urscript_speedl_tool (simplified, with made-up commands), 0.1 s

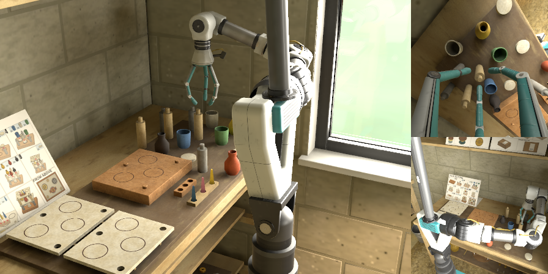R -19 719 1928, 0 100 -2, -18 -2 -98, 50, tips 0 -31 200, 27 16 200, -27 16 200. Base. Camera 887, -1 41 91, 100 2 0

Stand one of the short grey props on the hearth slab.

speedl(in_tool([-0.135, -0.141, 0.048, 0.00, 0.00, 0.00]), a=5)
rq_move(182)
set_thumb([0.000, 0.000, 0.000])
set_index([0.000, 0.000, 0.000])
set_middle([0.000, 0.000, 0.000])
set_base([0.000, 0.000, 0.00])
